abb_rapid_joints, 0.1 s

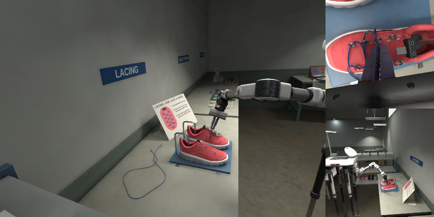R joints -39 106 105 106 104 85 18, 785 -13 143, 29 37 -88, 95 1 32, 4. Torso joints 676. Base. Camera 659 1025 639, 40 -86 -32, -92 -39 -9
MoveAbsJ [-39.2,106.2,105.1,106.1,103.5,84.6,17.6], vmax, fine, tool0;
g_MoveTo 3.6;
Set_torso [676.0];
Set_base [0.0,0.0,0.0];

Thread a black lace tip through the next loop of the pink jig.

MoveAbsJ [-39.0,106.0,105.3,105.9,103.5,84.6,17.4], vmax, fine, tool0;
g_MoveTo 0.0;
